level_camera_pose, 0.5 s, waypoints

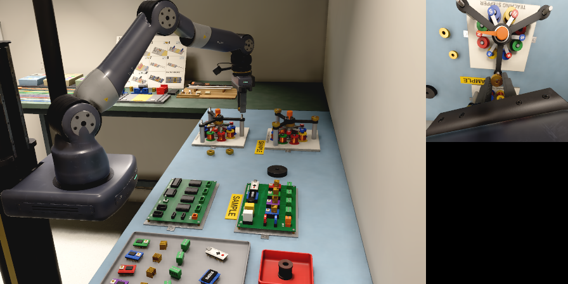R 90 422 1390, 0 100 -1, -18 1 98, 24. Base. Camera 540, -1 37 93, 100 3 0
R523606598500600499482501598024 B500500500

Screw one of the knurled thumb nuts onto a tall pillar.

R523607598501600500478500597000
